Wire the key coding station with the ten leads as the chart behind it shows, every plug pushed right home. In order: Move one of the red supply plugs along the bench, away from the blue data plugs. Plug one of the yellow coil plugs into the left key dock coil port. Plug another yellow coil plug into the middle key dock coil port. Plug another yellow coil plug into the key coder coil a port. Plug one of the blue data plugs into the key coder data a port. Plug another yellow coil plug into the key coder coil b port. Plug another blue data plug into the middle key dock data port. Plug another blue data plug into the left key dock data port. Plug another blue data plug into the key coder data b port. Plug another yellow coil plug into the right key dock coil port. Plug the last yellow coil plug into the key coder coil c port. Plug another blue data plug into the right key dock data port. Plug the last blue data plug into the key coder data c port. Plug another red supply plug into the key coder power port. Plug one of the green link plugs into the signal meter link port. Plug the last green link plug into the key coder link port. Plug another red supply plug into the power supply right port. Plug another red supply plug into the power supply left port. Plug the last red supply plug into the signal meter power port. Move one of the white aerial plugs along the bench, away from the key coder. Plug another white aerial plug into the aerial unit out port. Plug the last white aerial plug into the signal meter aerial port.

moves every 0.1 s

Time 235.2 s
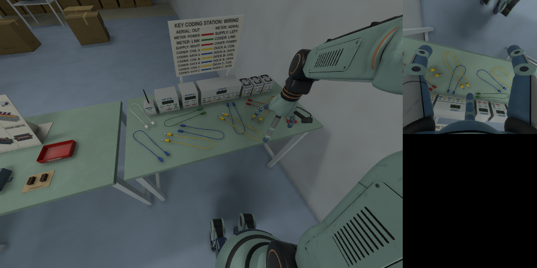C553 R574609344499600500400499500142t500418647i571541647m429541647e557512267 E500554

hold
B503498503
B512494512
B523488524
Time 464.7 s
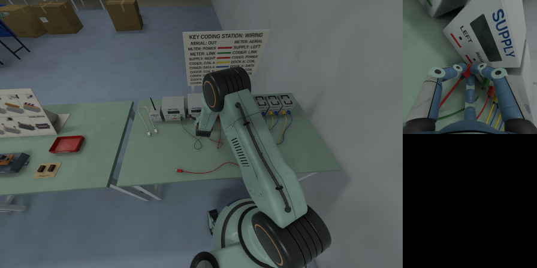C556 R502679403497560580586460533009t500485646i507504643m488509646e517559328 E489556

R500500501499500500500
R500501506496499499500
R499501510494498499500
R499501507
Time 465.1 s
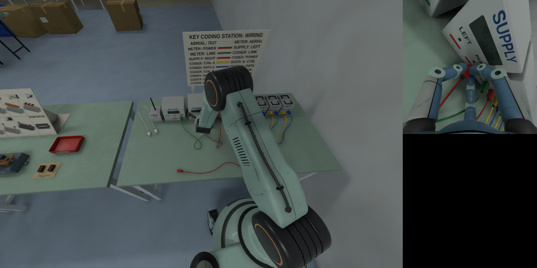C556 R502679406497564577585462536008t500485646i506503642m488509646e519559328 E489556

R500501504
R501501502
R501501502
R500501503
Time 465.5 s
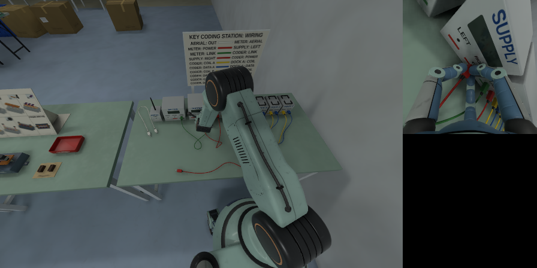C556 R502680407496565576585462536008t500485646i506503642m488509646e519559329 E489556

R499500504501500500500
hold
R500500502t500510495m508489494
Rt500511494i497498498m509487493
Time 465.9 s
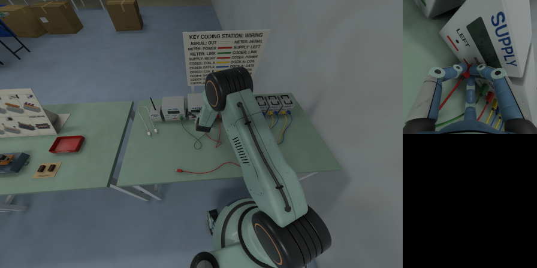C556 R502680408496564577585461536008t500486646i506503642m488509646e519560329 E489556

Rt500512494i495497497m511486492
Rt500514493i493496496m513484491
Rt499515492m514483489
R500500502502500500500t499521488i487493490m522479482
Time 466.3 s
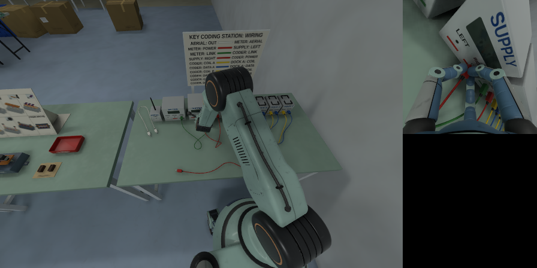C556 R502680408496564577585461536006t500486645i503502641m487509646e519560329 E489556

R500500503503500500500t499526484i483490485m528477475
R500501504504500501500t499526483m529477474
R500502505505500501500t499526483i485491487
R500502506504500500500t499526483i486492489m529476474
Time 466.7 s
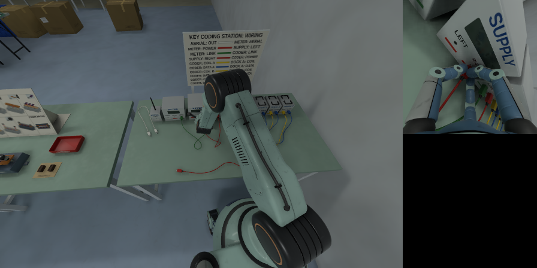C556 R502680409496559580585460534004t500487645i501501639m487508646e519562330 E489556

R500501507
R500500508
R500500509
R500501508t499526483i487492490
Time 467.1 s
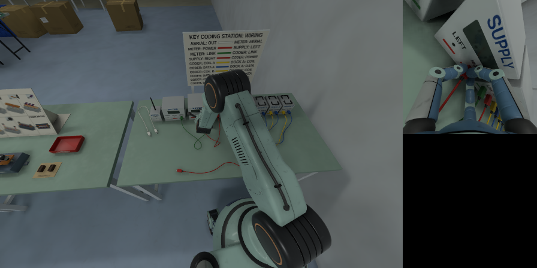C556 R502680410496559581585459534004t500487645i501501639m487508646e519562330 E489556

hold
hold
R501501502500500500500t499525483i488493491m530476473
R501501498498500500500
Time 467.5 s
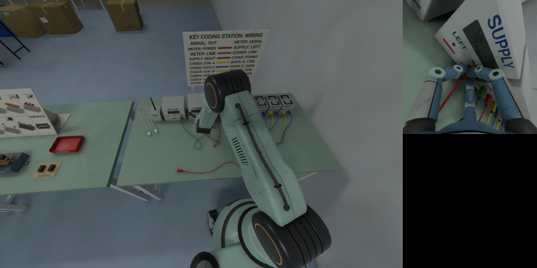C556 R502680410496559581585459534004t500486645i501501639m487508646e519562330 E489556

R501501498
Rt499526482m529476473
Rt499524485i491494493m526477476
Rt499526483i488493491m529476473
Rt499520488i491494493m523480481
R501500498t500507497i497498498m508493495
Rt500499500i501500500m499500500
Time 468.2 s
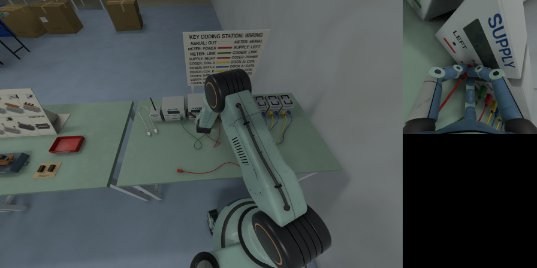C556 R502680409496560580585460534005t500486646i502501639m488509646e519562330 E489556

Rt500497500i503502500m497501500
Rt500496500i504503501m496502500
R500500499t500493500i512507505m494502500
Rt500492500i513507505
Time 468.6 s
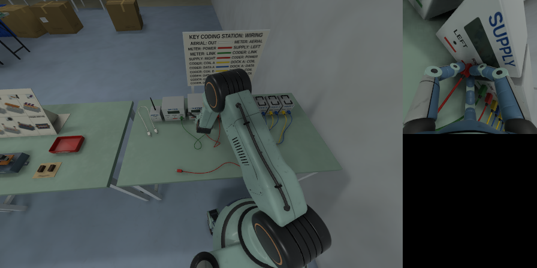C556 R502680409496560580585460534019t500479646i509505642m482511647e519562330 E489556

Rt500496500i512507505
hold
R500499498i507504503
R501496496i507504503
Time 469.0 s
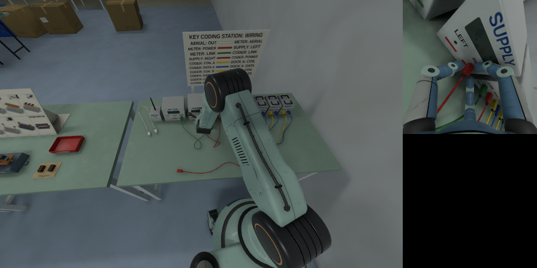C556 R502680408496560580585460534029t500476646i517510646m480512647e519561330 E489556

R504489490500501500500i507504503
R510482482500503500500
R522478472499508500500i501500500
R534480465499514500500i498499499
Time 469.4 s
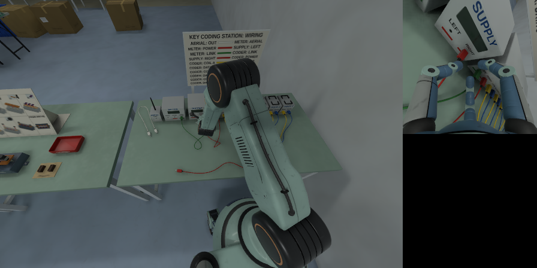C556 R509672398502560580588460527032t500476646i522513648m480512647e520553326 E489556

R541485463499517500500
R544490464499518500500
R546494465499519500500
R548496465498520500500
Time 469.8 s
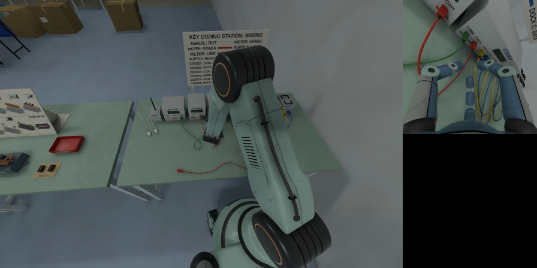C556 R529667382523561576592461504031t500476646i521512647m480512647e523544321 E489556

R548497466498521500500
R549498465499523500500t500501501
R548499466499523500500
R547499466498523500500
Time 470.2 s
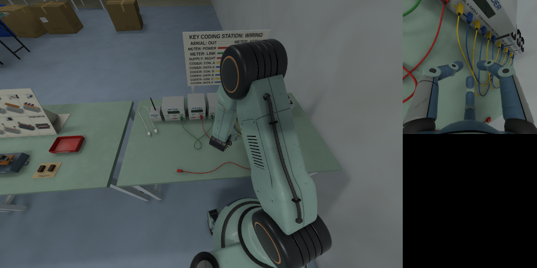C556 R551666367545563563589462475030t500477647i520512647m480512647e526540319 E489556

R548500466498524500500
R549501466499524500500
R549501466499524500500
R549501465499523501500
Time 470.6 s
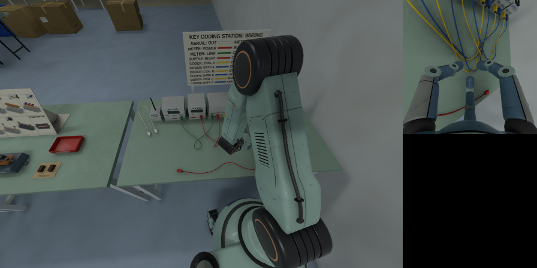C556 R572666351563565544576462447030t500477647i520512647m480512647e533539320 E489556

R549502466499522501500
R550503465499521501500
R548505466499520501500
R549507466499520500500
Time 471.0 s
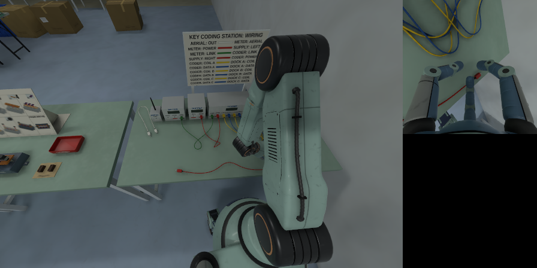C556 R593668335571566522557463427030t500477647i520512647m480512647e545539322 E489556

R548513467499519500500
R543519470499517501500
R530522478500511500500
R515521489500505500500
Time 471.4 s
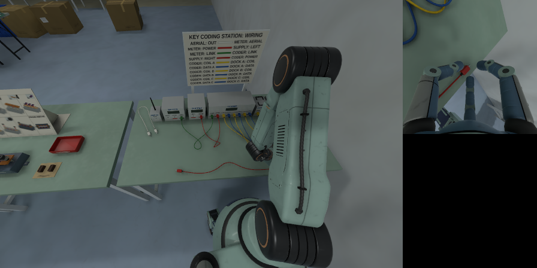C556 R609676324574567507542463417030t500477647i520512647m480512647e560546327 E489556

R505513496
R501505499
hold
hold
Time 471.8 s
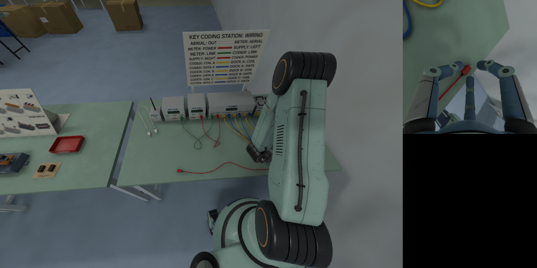C556 R610678323574567506541463417030t500477647i520512647m480512647e562550329 E489556

R503503497
R506506494
R507507493
R508507493
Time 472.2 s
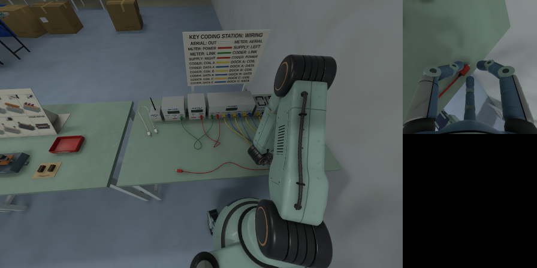C556 R612681321574567506541463417030t500477647i520512647m480512647e565552330 E489556

R508507493
R507507494
R504509496
R501511499
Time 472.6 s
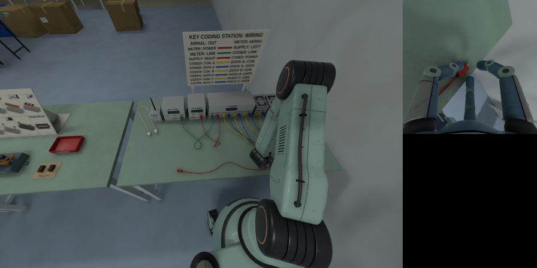C556 R614684319574567506541463417030t500477647i520512647m480512647e569557332 E489556

R500511500
R500510500
R500506500
R499503499500500500500t500498500
